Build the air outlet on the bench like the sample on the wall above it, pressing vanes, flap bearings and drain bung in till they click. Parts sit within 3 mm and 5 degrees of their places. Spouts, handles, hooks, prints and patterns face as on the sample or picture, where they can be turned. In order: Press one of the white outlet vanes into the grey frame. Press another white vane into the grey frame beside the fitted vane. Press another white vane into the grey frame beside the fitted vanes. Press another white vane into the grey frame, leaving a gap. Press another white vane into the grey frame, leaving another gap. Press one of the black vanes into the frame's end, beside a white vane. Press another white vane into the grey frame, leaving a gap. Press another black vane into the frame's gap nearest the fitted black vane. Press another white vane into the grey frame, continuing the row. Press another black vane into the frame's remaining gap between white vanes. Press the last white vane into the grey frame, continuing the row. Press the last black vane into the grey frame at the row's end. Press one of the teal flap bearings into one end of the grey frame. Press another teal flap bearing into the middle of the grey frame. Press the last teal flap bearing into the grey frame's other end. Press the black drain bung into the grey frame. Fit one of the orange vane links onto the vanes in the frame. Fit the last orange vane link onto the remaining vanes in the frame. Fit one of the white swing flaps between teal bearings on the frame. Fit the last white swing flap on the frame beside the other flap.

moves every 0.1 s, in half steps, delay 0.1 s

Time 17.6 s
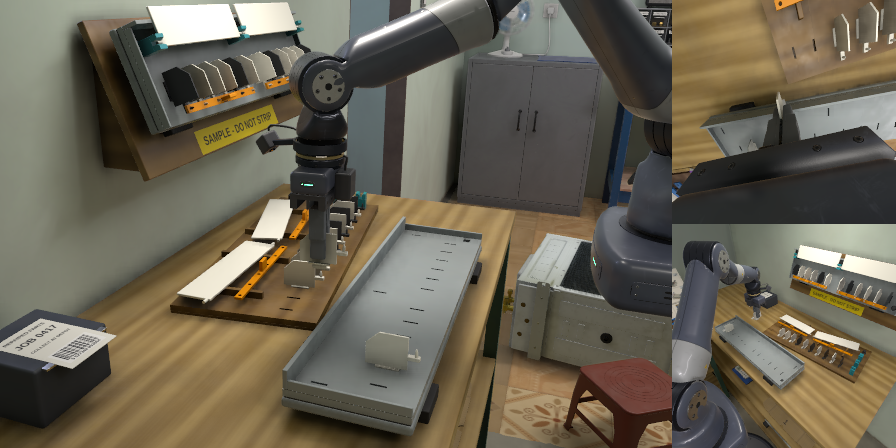C520 R497582449499600500528500596001e569484471

R582504414500510498500
R582516414500508498500
R568536429
R553554447498502500500
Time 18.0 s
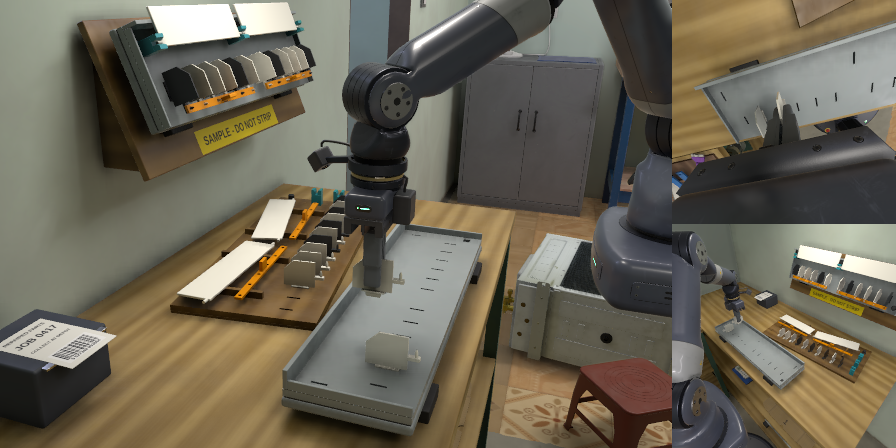C520 R511584432500600501533500594001e575480464

R529558471
R512550491
R504530500500500500500
hold
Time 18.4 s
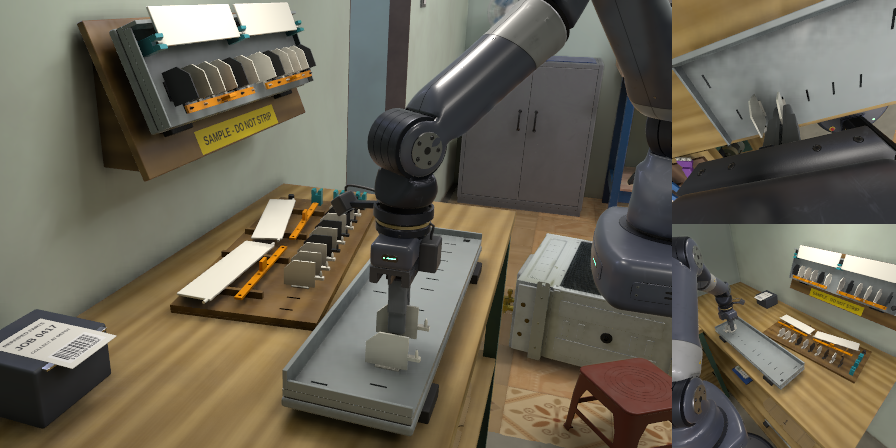C520 R517596427500600500534500594001e574484458

hold
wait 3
R500498502
hold
hold
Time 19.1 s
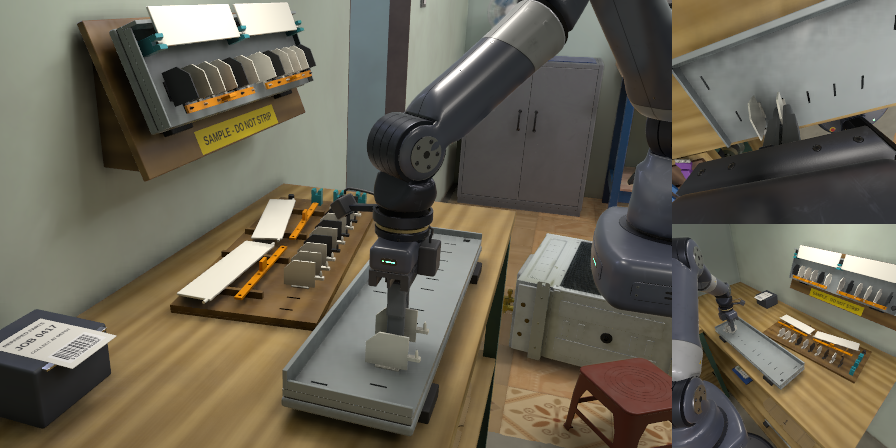C520 R517596427500600500534500594001e574484458

hold
R502502500
R502506500
R502508500
R502508502
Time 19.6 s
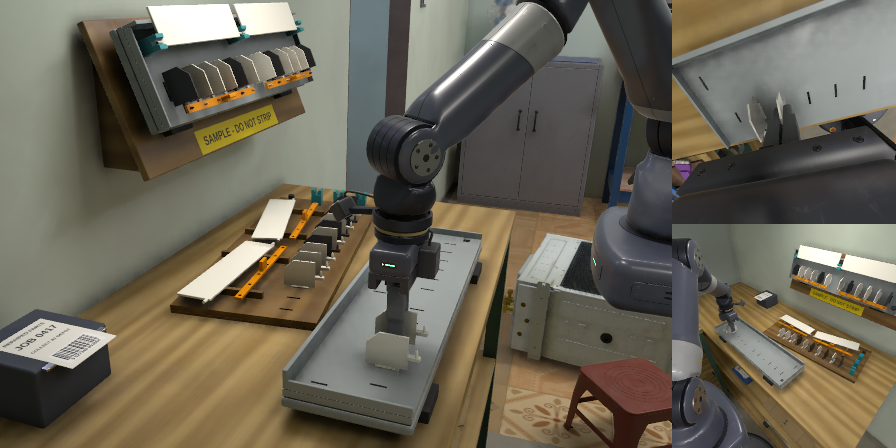C520 R517598427500600500534500594001e574485458

R502510502
R502510502
R502510500
R502510502
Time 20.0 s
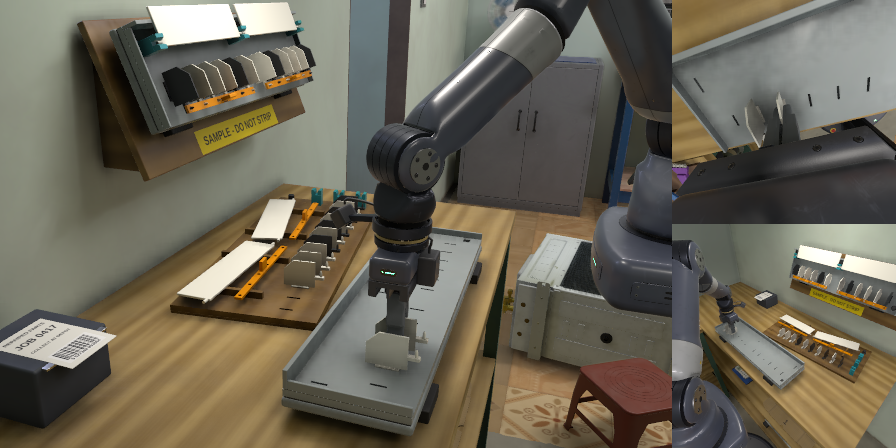C520 R517600427500600500534500594001e573486458

R502510502
R502514502
R502518502500500500500
R502524502
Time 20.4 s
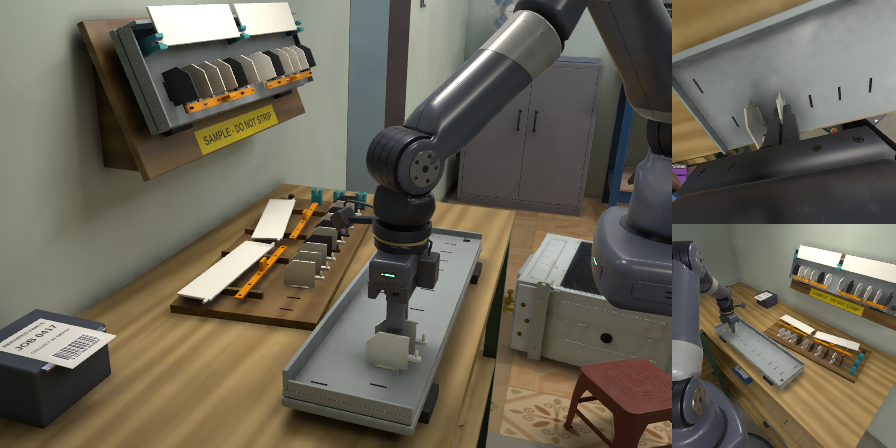C520 R517600427500600500534500594001e573486458

R502528502
R500500500
hold
hold
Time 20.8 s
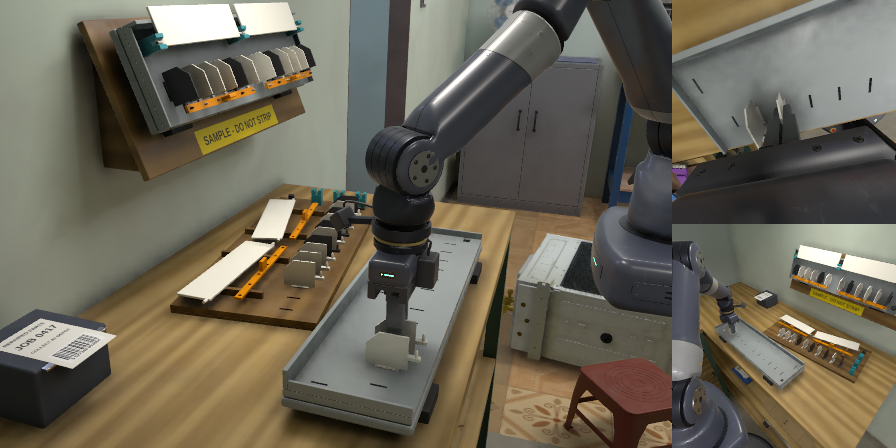C520 R517600427500600500534500594001e573486458

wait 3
R502500502
R502498502
R502496502
hold
hold
R502496502500500500522
R502498502
